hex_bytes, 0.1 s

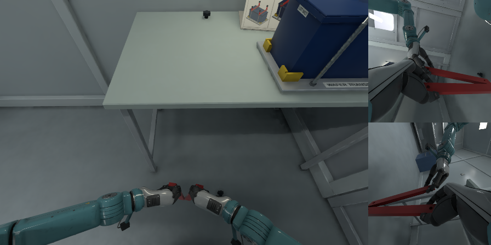R 54 625 136, -18 77 61, -92 -34 17, 12, tips 17 29 124, 16 67 125, 6 45 62. L -40 624 141, 34 75 57, -94 31 16, 13, tips 15 -26 125, 16 -64 125, 6 -45 62. Base. Head 0 55. Camera 1054, 0 82 57, 100 0 0

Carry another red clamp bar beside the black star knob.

800800800800800800FFF800800800800800800800800800800800800800800800FFF800800800800800800800800800800800800800800
